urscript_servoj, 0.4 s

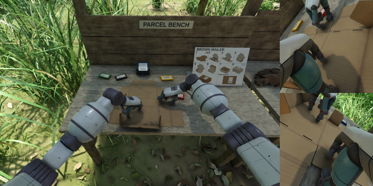R joints 50 24 -36 51 88 -73 -85, 754 -188 4, 2 18 -98, 10 98 18, 17, tips 24 32 133, 26 84 135, 9 54 93. L joints 33 23 -37 92 43 -64 -17, 653 38 23, 1 0 -100, -64 77 0, 45, tips 21 -13 153, 21 -102 154, 9 -54 91. Torso joints 564. Base. Head 0 46. Camera 111 0 766, 70 0 -72, 0 -100 0
servoj([0.8799, 0.4266, -0.6352, 0.8959, 1.5411, -1.2809, -1.4867]) # right
rq_move(219) # right
set_thumb([0.024, 0.032, 0.133]) # right
set_index([0.026, 0.084, 0.135]) # right
set_middle([0.009, 0.054, 0.093]) # right
servoj([0.5777, 0.3991, -0.6429, 1.6089, 0.7507, -1.1109, -0.2979]) # left
rq_move(159) # left
set_thumb([0.021, -0.013, 0.153]) # left
set_index([0.021, -0.102, 0.154]) # left
set_middle([0.009, -0.054, 0.091]) # left
set_torso([0.564])
set_base([0.000, 0.000, 0.0000])
set_head([0.0004, 0.7993])

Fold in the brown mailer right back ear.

servoj([0.8805, 0.4262, -0.6339, 0.9180, 1.5315, -1.2658, -1.4555]) # right
rq_move(220) # right
set_thumb([0.024, 0.033, 0.133]) # right
set_index([0.025, 0.083, 0.135]) # right
servoj([0.5647, 0.4001, -0.6412, 1.5905, 0.7568, -1.0740, -0.3222]) # left
rq_move(154) # left
set_thumb([0.021, -0.012, 0.154]) # left
set_index([0.021, -0.105, 0.154]) # left
set_torso([0.562])
set_head([-0.0021, 0.7993])
